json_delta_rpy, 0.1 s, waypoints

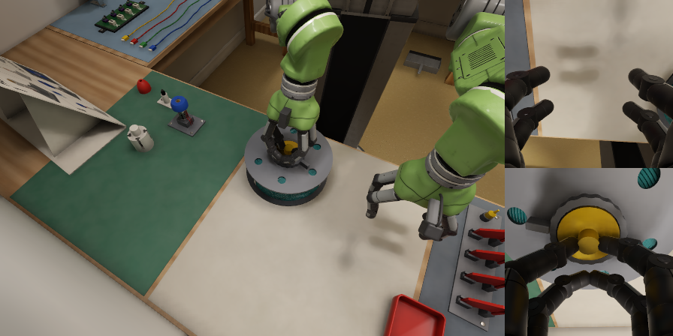R 435 -114 95, 20 -5 -98, 22 98 0, 14, tips 18 -15 145, 18 15 145, -18 6 142, -18 -5 142. L 527 114 116, 0 0 -100, -17 -99 0, 73, tips 19 44 147, 18 -44 147, -18 -44 146, -18 44 146. Base. Camera 771 -59 576, -49 -20 -85, -29 96 -5

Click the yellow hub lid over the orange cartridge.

{"right": {"position": {"x": 0.1, "y": -0.7, "z": -16.9}, "rotation": {"roll": -0.2, "pitch": -0.7, "yaw": 0.0}, "grip": 0.00, "thumb": {"thumb_x": 0.0, "thumb_y": 18.2, "thumb_z": -8.4}, "index": {"index_x": 0.0, "index_y": -25.8, "index_z": -12.8}, "middle": {"middle_x": 0.0, "middle_y": -15.5, "middle_z": -8.5}, "ring": {"ring_x": 0.0, "ring_y": 15.5, "ring_z": -8.5}}, "left": {"position": {"x": 0.2, "y": -0.5, "z": 0.0}, "thumb": {"thumb_x": 1.1, "thumb_y": 0.6, "thumb_z": 0.0}, "index": {"index_x": 0.0, "index_y": -1.0, "index_z": 0.0}, "middle": {"middle_x": 0.0, "middle_y": -0.9, "middle_z": 0.0}, "ring": {"ring_x": 0.0, "ring_y": 0.3, "ring_z": 0.0}}, "base": {"forward": 0.3, "left": 0.2, "turn_left": 0.0}}
